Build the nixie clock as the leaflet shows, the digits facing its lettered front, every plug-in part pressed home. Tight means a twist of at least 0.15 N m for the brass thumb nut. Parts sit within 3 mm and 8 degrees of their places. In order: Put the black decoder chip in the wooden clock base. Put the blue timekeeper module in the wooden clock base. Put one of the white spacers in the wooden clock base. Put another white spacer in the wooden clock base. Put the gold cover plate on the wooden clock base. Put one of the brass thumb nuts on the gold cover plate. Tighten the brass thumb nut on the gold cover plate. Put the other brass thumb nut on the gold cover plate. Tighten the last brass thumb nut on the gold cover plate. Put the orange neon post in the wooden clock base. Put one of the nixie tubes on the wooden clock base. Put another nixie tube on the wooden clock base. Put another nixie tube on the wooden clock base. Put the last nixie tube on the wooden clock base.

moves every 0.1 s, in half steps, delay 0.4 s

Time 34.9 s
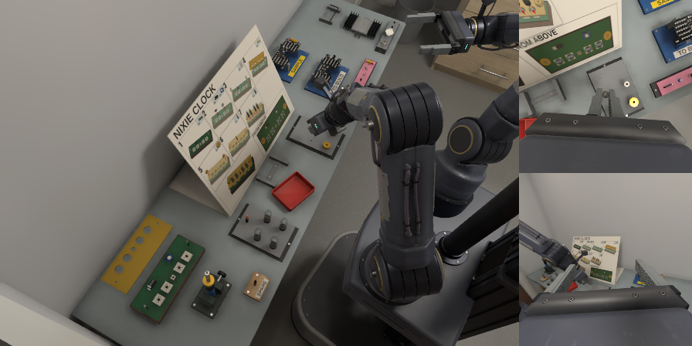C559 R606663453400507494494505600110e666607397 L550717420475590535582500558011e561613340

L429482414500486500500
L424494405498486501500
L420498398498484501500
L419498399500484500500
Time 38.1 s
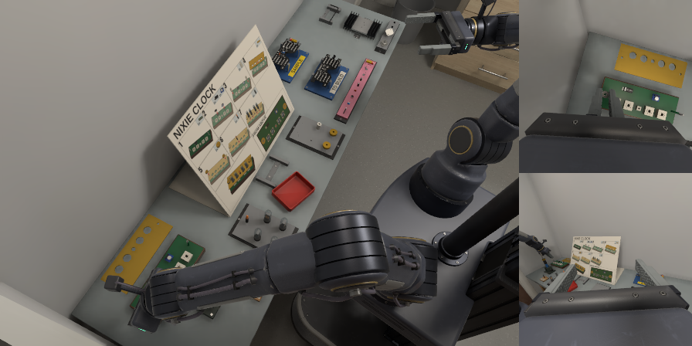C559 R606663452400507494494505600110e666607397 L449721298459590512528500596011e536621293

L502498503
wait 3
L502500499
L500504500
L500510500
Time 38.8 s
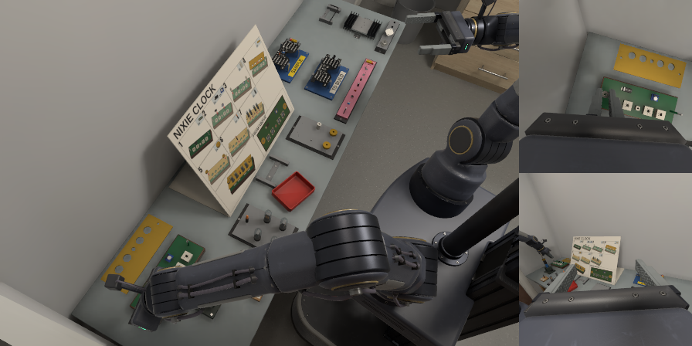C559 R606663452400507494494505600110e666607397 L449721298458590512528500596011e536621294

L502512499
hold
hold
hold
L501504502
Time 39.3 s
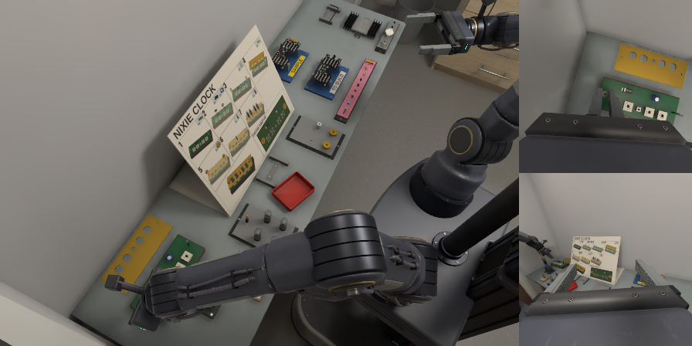C559 R606663452400507494494505600110e666607397 L449723298458590512528500596011e535622294

L501510502500502500500
hold
hold
L502498499
hold
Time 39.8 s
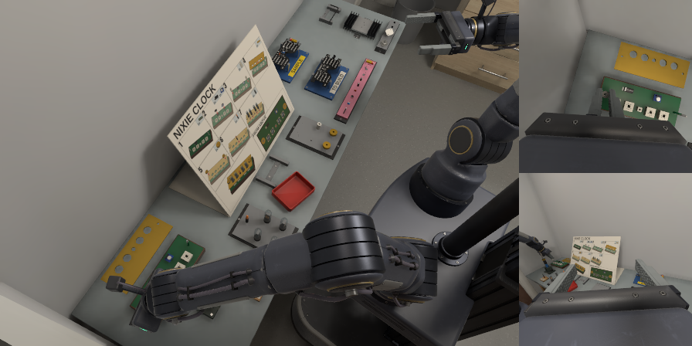C559 R606663452400507494494505600110e666607397 L449724298459590512528500596011e534623293

L502500499
L502508499
L502516499
L502518499
L503516501
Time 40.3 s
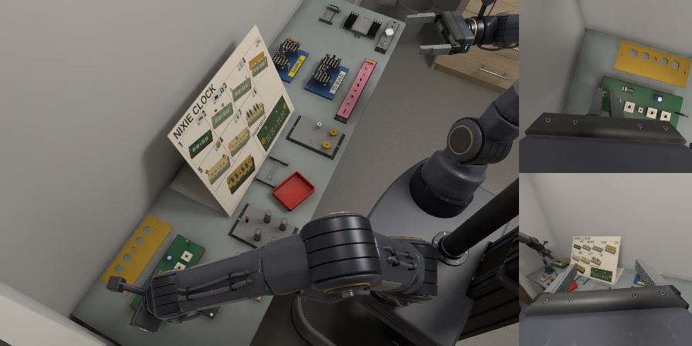C559 R606663452400507494494505600110e666607397 L449725298459590512529500596011e534623293

L503514501
L503508501
L502504499
hold
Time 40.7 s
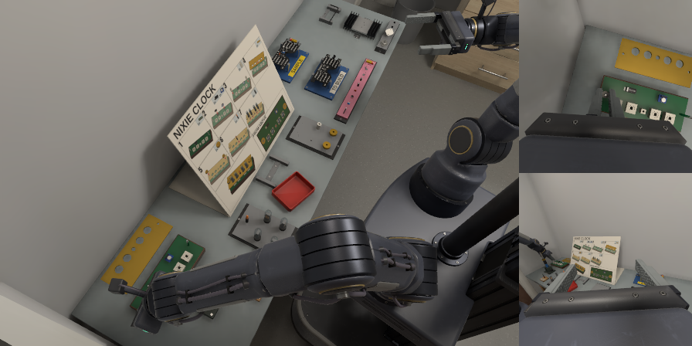C559 R606663452400507494494505600110e666607397 L449729298459590512529500596011e532624293

hold
L502500499500500500510
L502500499500500500509
hold
hold
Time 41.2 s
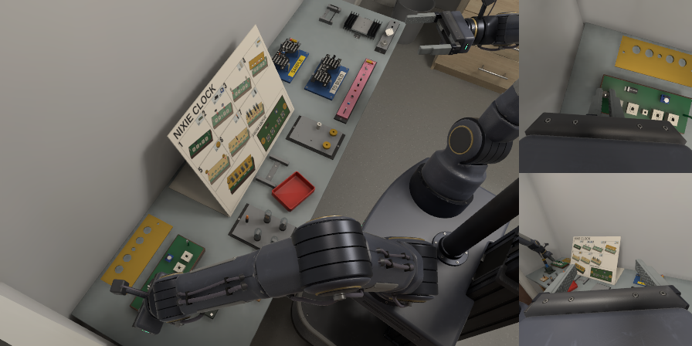C559 R606663452400507494494505600110e666607397 L449730298458590512529500596011e532625293

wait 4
L502478499500500500508
L503456501
L506426506
L509408511
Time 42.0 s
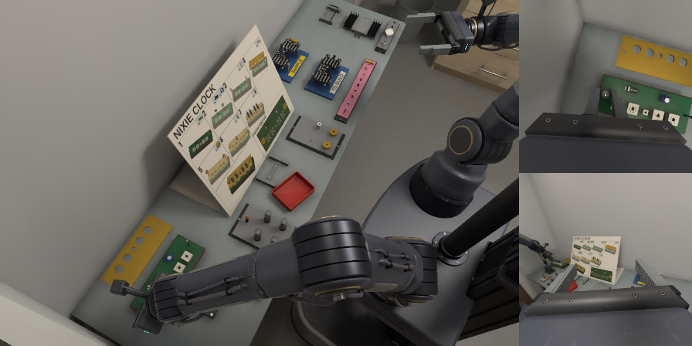C559 R606663452400507494494505600110e666607397 L449731298459590512529500596020e531625293

L517406522500504500500
L530420536500506500500
L544446553500508500500
L554466566500508500500
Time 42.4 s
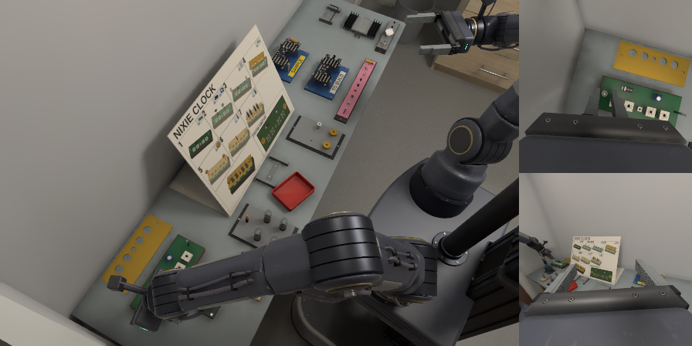C559 R605663452400507494494505600110e666607397 L450717300459590512529500596029e539619294

L566482582500512500500
L575494593500514500500
L581498601500516500500
L580500599502516499500
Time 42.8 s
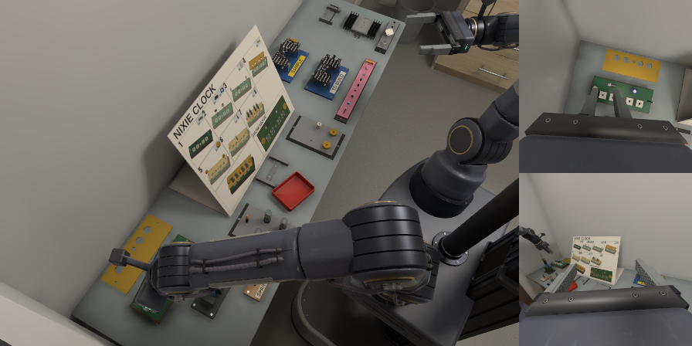C559 R606663452400507494494505600110e666607397 L457705308459590514533500594028e550613294

L578500598502514499500
L579500600500514500500
L581498601500516500500
L584498602502516499500
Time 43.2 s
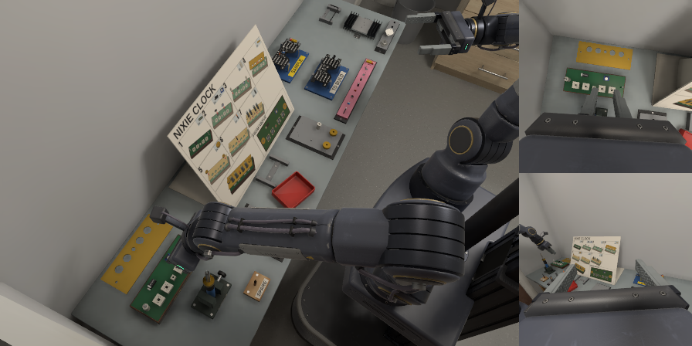C559 R606663452400507494494505600110e666607397 L473704328460590518543501590028e559610292

L580498599502516499500
L580500599500516500500
L581500601500516500500
L580500599502514499500
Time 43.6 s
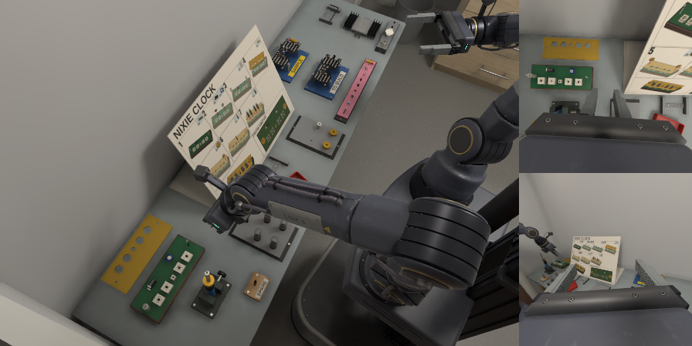C559 R606663452400507494494505600110e666607397 L492704352463590523553500585028e561609293

L581500601502516499500
L580500599500516500500
L580498599500516500500
L581498601502516499500
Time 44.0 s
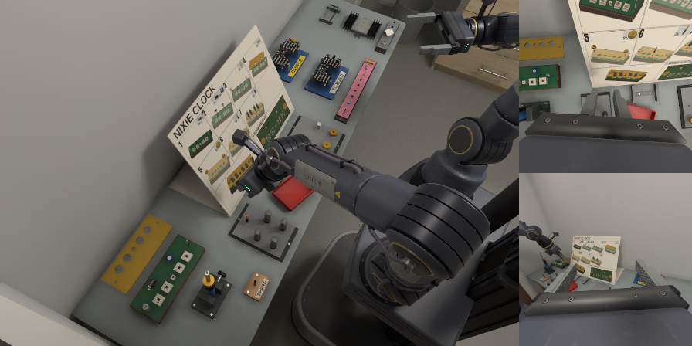C559 R606663452400507494494505600110e666607397 L509704373466590527563501578028e559609299

L579498597502514499500
L581500601502516499500
L579500597503516501500
L579500597503516501500
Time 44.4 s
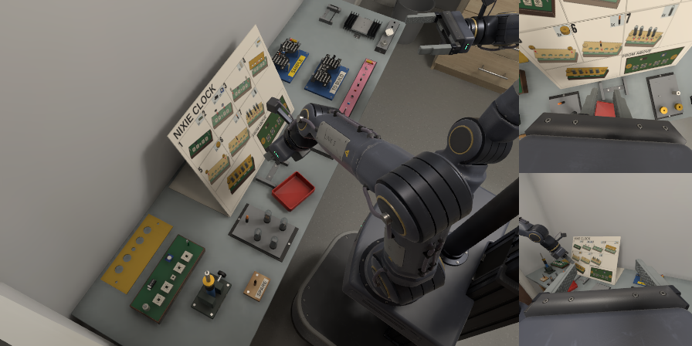C559 R606663452400507494494505600110e666607397 L524704392468590530570501571028e558608312

L574506589500514500500
L568518581500512500500
L554538566502510499500
L543558551503508501500
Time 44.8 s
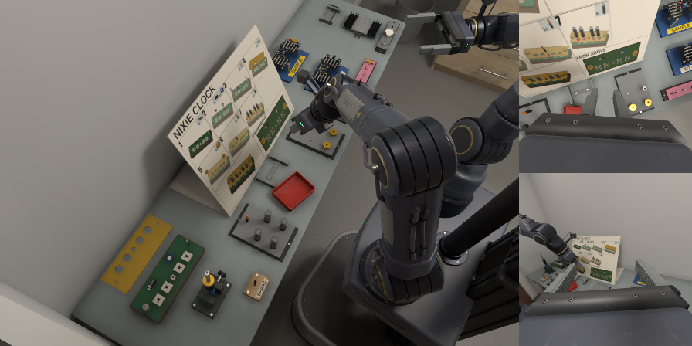C559 R606663452400507494494505600110e666607397 L541704413472590534578500563028e560610329

L529578534503508501500
L519584521
L509574508
L503548501500502500500
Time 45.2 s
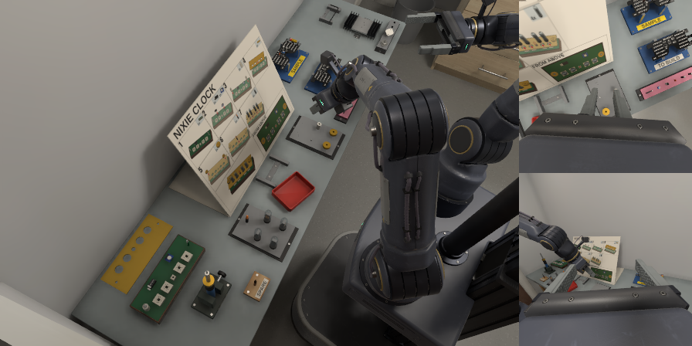C559 R606663452400507494494505600110e666607397 L555712431475590536583500556028e564615345

L500524496
hold
L501498497
hold
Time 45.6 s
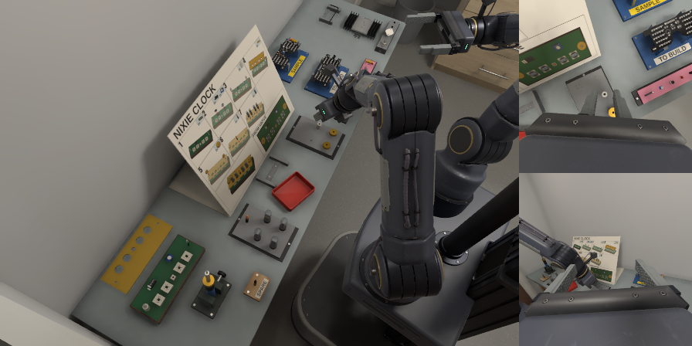C559 R606663453400507494494505600110e666607397 L558726434476589537584500554028e567620356

hold
hold
L500500496
hold
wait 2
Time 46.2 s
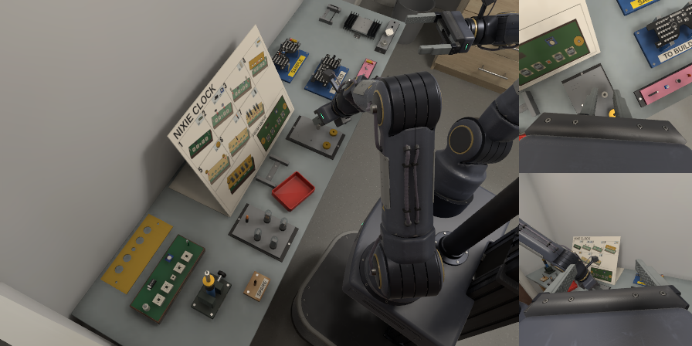C559 R606663453400507494494505600110e666607397 L558728434476590537585501553028e567621356

L501510497
L501522497
L501524497
L498518497
L500510496
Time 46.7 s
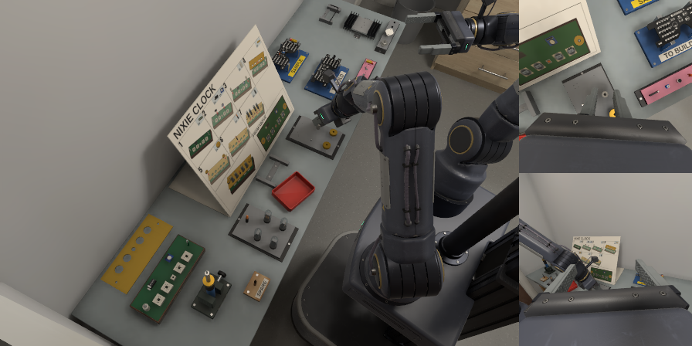C559 R606663453400507494494505600110e666607397 L558728434476590537585500553028e568621357

L501502497
hold
hold
L499498498500500500472
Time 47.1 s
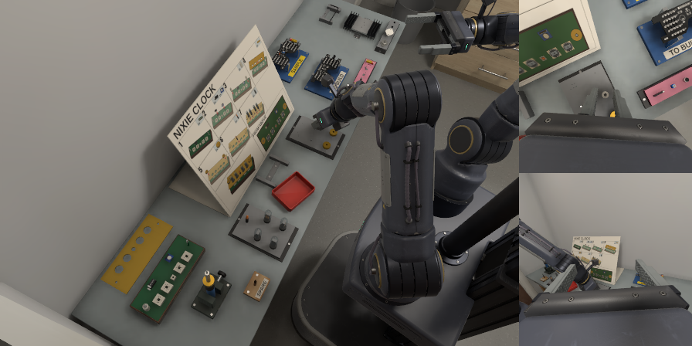C559 R606663453400507494494505600110e666607397 L557733434476590537585501553028e569622359

hold
hold
hold
hold
hold
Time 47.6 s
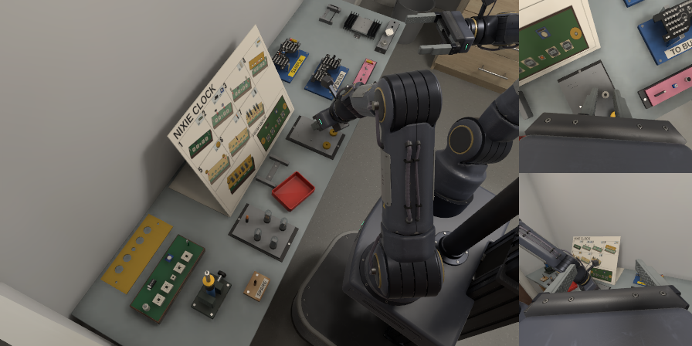C559 R606663452400507494494505600110e666607397 L557733434476590537585501553025e569623360

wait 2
L501486497
L501474497
L499466494
L494466490
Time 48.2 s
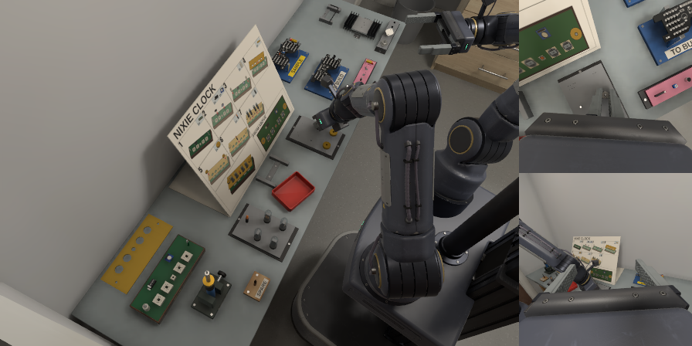C559 R606663452400507494494505600110e666607397 L557733434476590537585501553012e569623360

L479462475502498499500
L463460457500496500500
L443464434500492500500
L431470420500488500500
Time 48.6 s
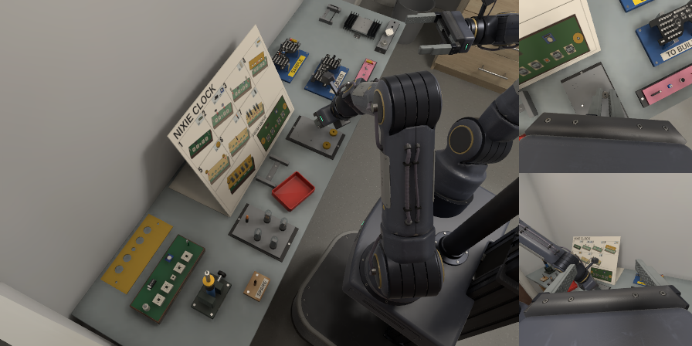C559 R606663452400507494494505600110e666607397 L557727433476590537585501553012e567620355

L420476410500484500500
L417484409500482500500
L420488410500482500500
L419490408498482501500
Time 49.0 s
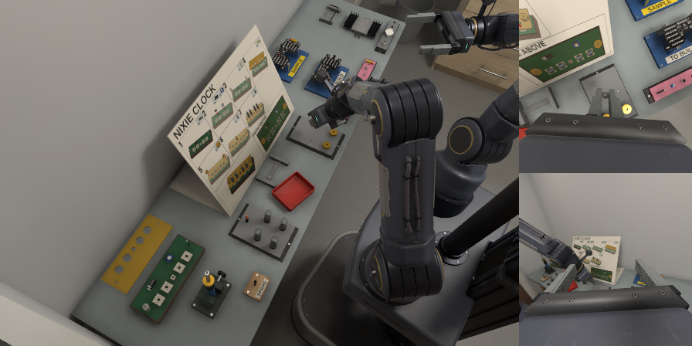C559 R606663452400507494494505600110e666607397 L548721423475589537582500557012e562614342

L418492406498484501500
L415496406500484500500
L416496407500482500500
L419496408500482500500
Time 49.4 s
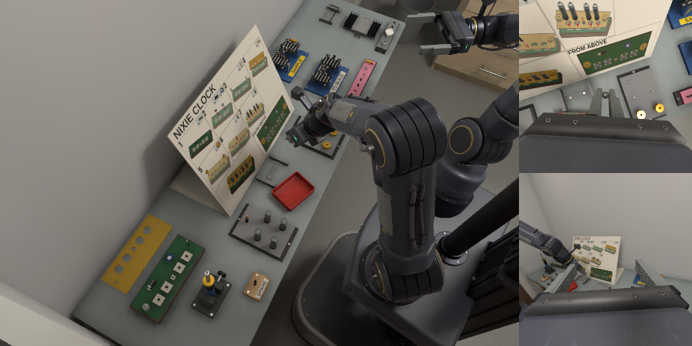C559 R606663452400507494494505600110e666607397 L531717405470589534575500567012e558611327

L422498409498482501500
L418500406498482501500
L416498407500482500500
L420498410500484500500
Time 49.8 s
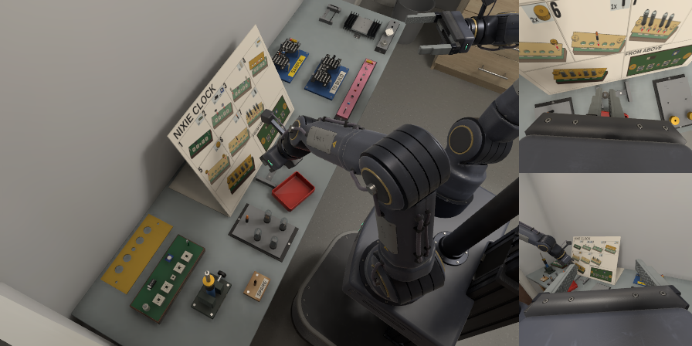C559 R606663452400507494494505600110e666607397 L511716383466590529565500576012e554610314

L418498406498482501500
L418500406498482501500
L420500410500484500500
L421502412501486502500
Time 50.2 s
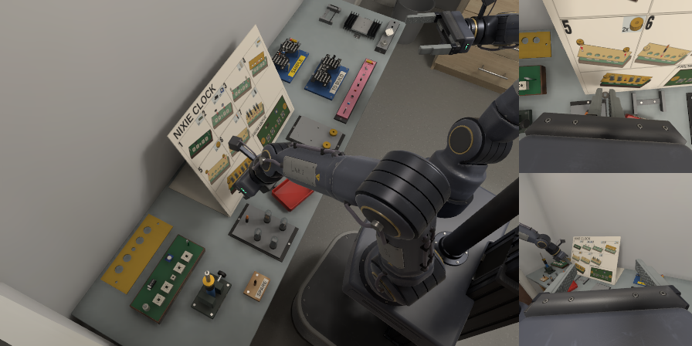C559 R606663452400507494494505600110e666607397 L495716366463590525556500583012e552611305

L436508426
L450514441500496500500
L471518466
L487520485
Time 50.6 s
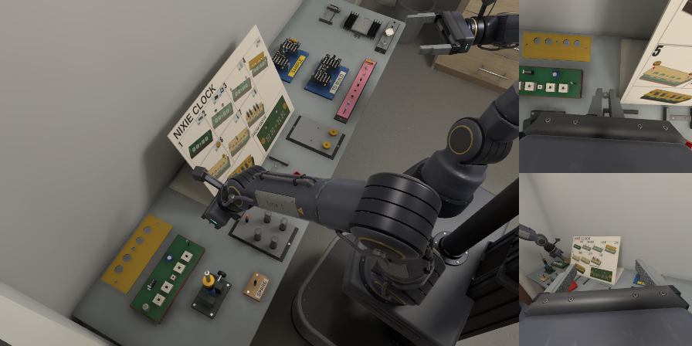C559 R606663452400507494494505600110e666607397 L478717347461590520545500589012e548613300

L497512495
hold
hold
hold
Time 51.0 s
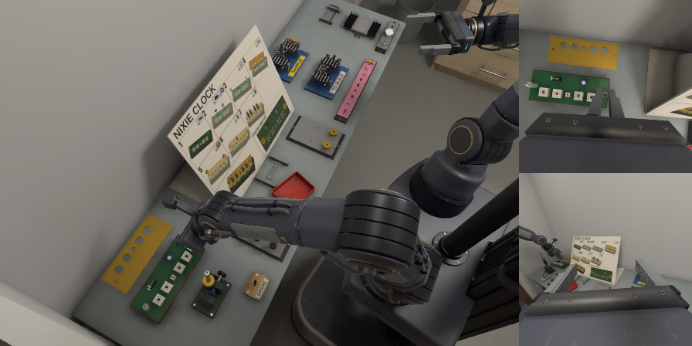C559 R606663452400507494494505600110e666607397 L469720337460590519543500590012e543616298

hold
hold
L503498501
L504498502
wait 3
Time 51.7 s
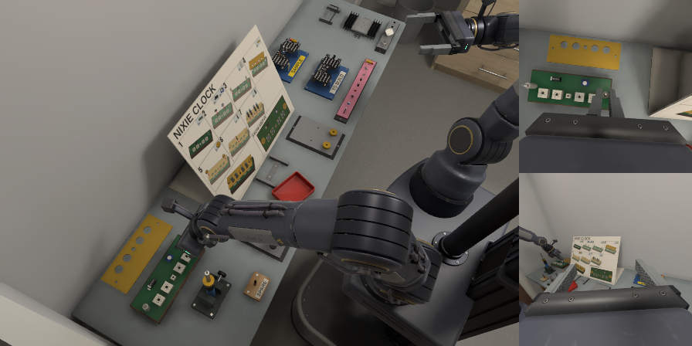C559 R606663452400507494494505600110e666607397 L468721336460590519543500590012e543616299

L500502500
L499506498
L499510498
L502512499
hold
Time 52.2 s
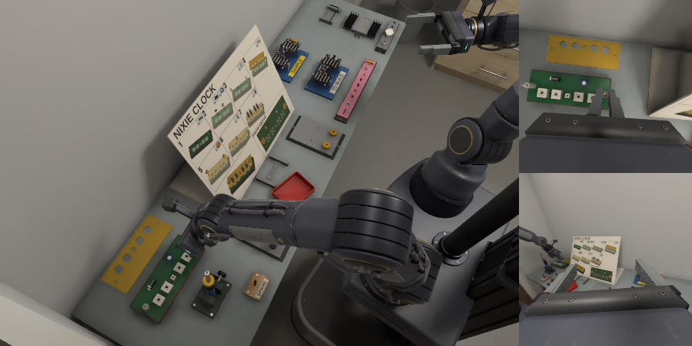C559 R606663452400507494494505600110e666607397 L469721337460590519543500590012e543616299

hold
hold
L502504499
L502510499
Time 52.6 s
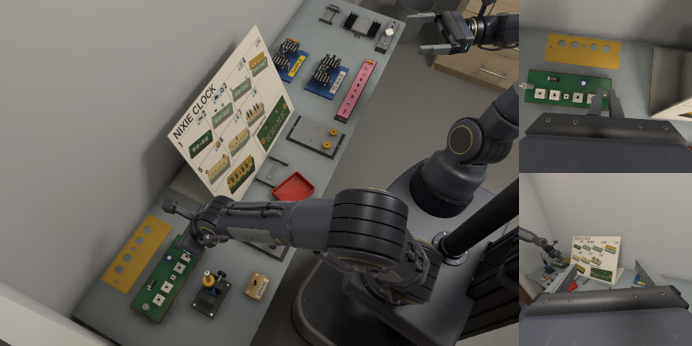C559 R606663452400507494494505600110e666607397 L468724337460590519543500590012e542617300

L502508499498498501500
hold
L502498499500500500500
hold
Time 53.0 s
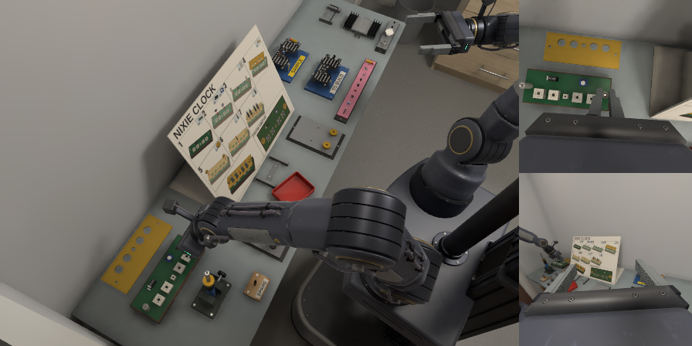C559 R606663452400507494494505600110e666607397 L469725337460590519543500590012e541617300

hold
L502508499
L502516499
L502520499
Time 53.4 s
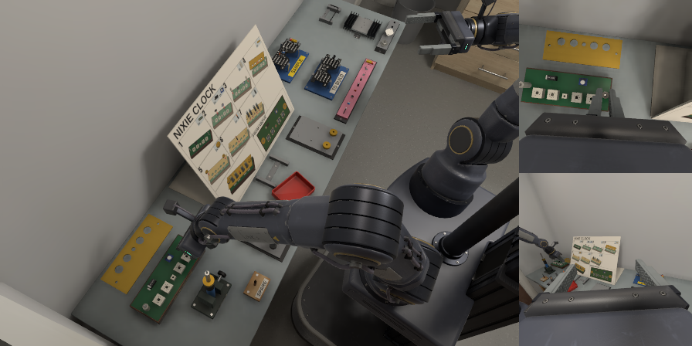C559 R606663452400507494494505600110e666607397 L469725337460590518542501591012e541617300

L502518499
L502514499
L502508499
hold
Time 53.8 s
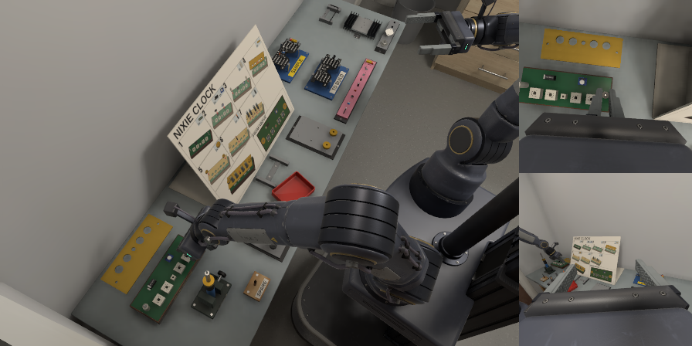C559 R606663452400507494494505600110e666607397 L469728337460590518542501591012e539618301

L502500499
hold
hold
L502500499500500500510
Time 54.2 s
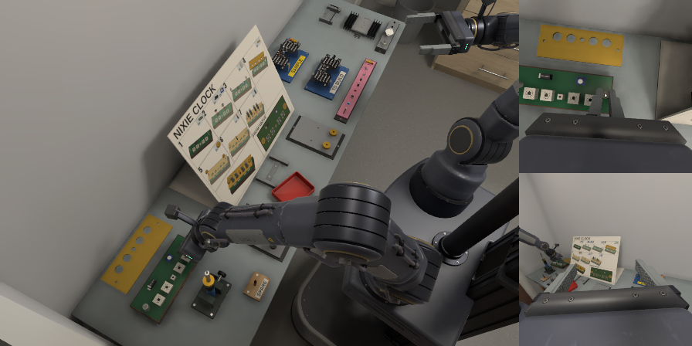C559 R606663452400507494494505600110e666607397 L469730337460590518542501591012e538619302

L502500499500500500509
hold
hold
hold
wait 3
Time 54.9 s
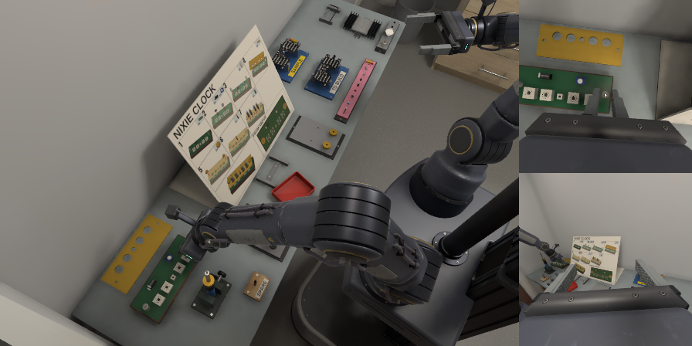C559 R606663452400507494494505600110e666607397 L469731337460590518542501591021e538619302

L502482499500500500540
L499464498500500500540
L493444500500500500540
L486434499500500500540
L471440498500502500540
L454454496500502500540
L435474496499502498540
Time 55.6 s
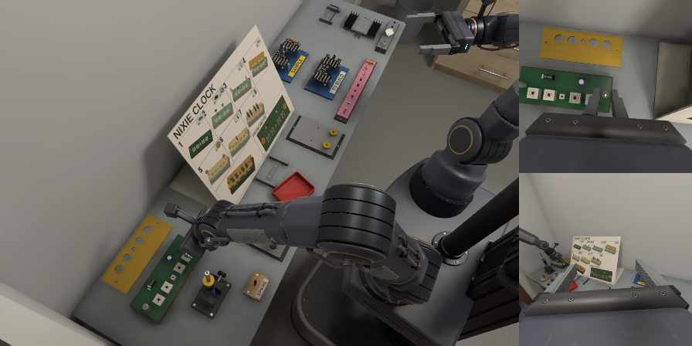C559 R606663452400507494494505600110e666607397 L468726337460590518542501591023e541617300

L419490496501502497533
L411504494
L414516494
L428532495
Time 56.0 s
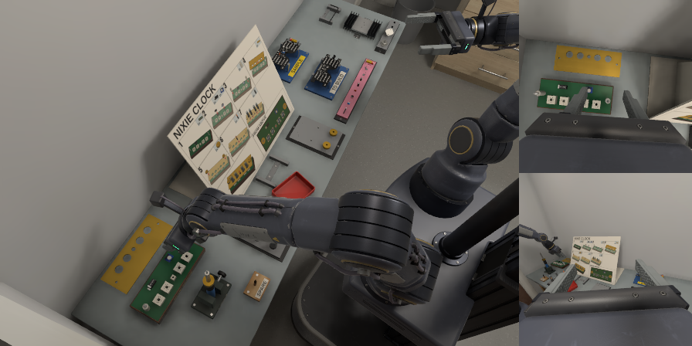C559 R606663452400507494494505600110e666607397 L459714336461590518543501590088e541617299

L444548495500502500500
L461562497
L476572498
L490562499
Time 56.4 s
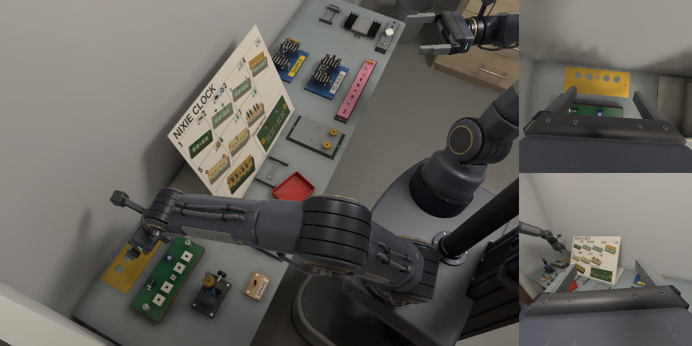C559 R606663452400507494494505600110e666607397 L442716336462590519544500590106e528627301

L497542499
L500520500
hold
hold
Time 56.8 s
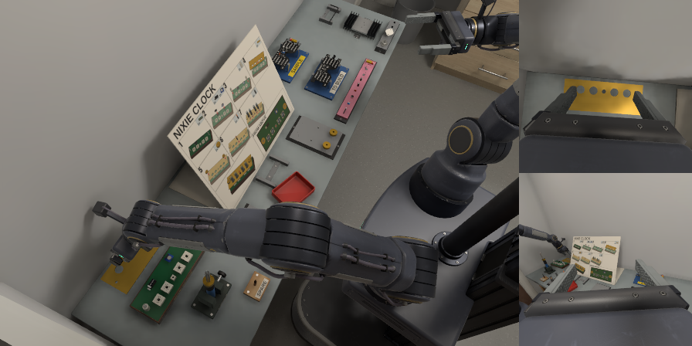C559 R605663452400507494494505600110e666607397 L434732335463591519545500589106e519636303

hold
hold
L500508500
L498518501
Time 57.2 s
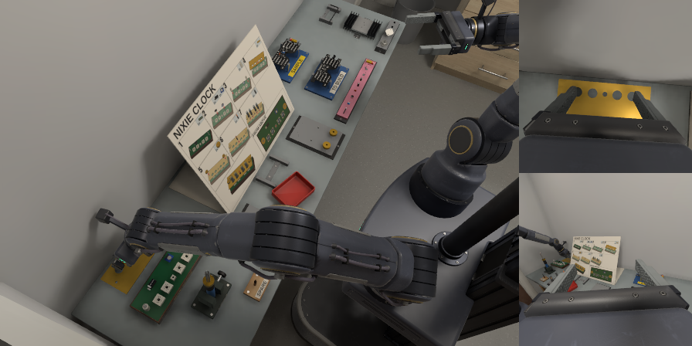C559 R606663452400507494494505600110e666607397 L434734335462591519545500589106e518637303

L498520501
L500516500
hold
L502502499
hold
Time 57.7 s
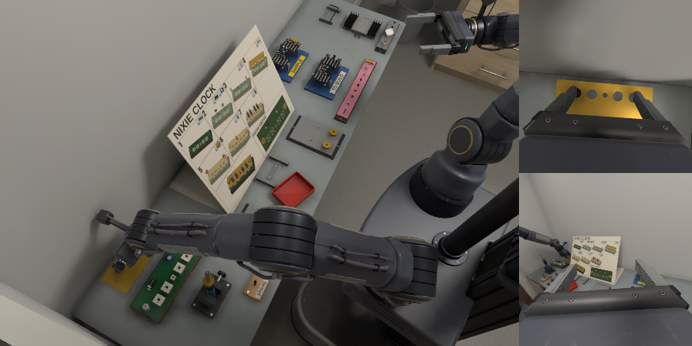C559 R605663452400507494494505600110e666607397 L434737336462591519545500589106e516639303

hold
L507498505
L511498512
L517498518e505494504
L522498522500502500500
L528498528
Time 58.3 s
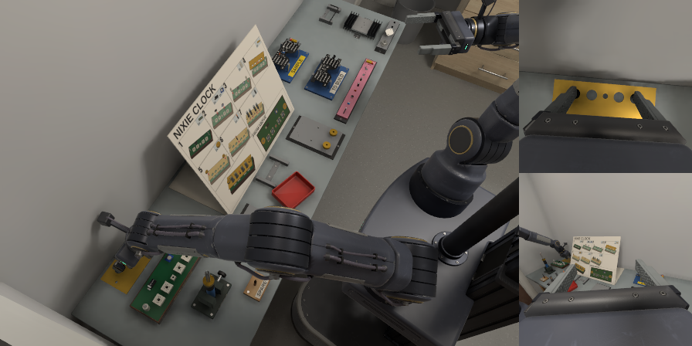C559 R606663452400507494494505600110e666607397 L434739336462591519545500589106e516639304

L531498530
L533500534
L533498534
L531498530
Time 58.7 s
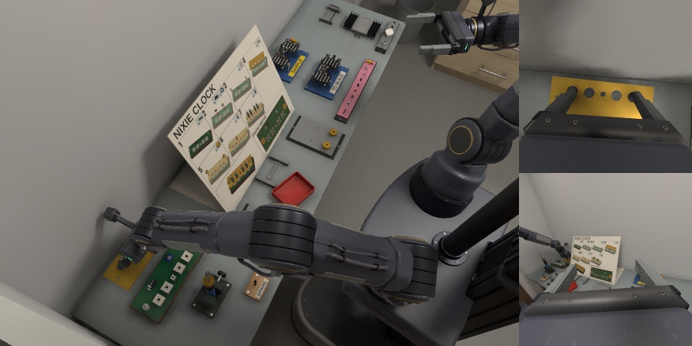C559 R606663452400507494494505600110e666607397 L438739340462590519545500589106e518637305

L527498526
L522500522
L516498516
L507496505
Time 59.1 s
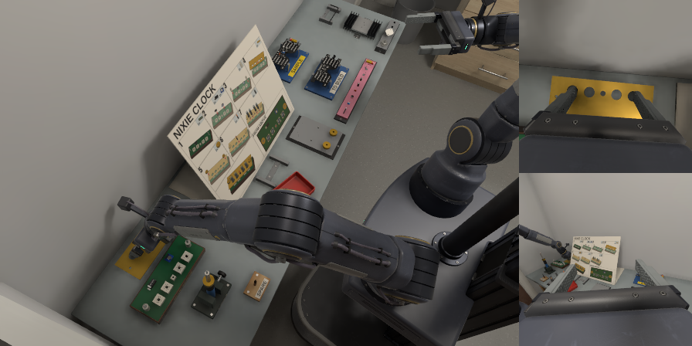C559 R606663452400507494494505600110e666607397 L444739347462591519546500589106e520634310

L502492499500500500500
L499486498
L500480500
L502486499
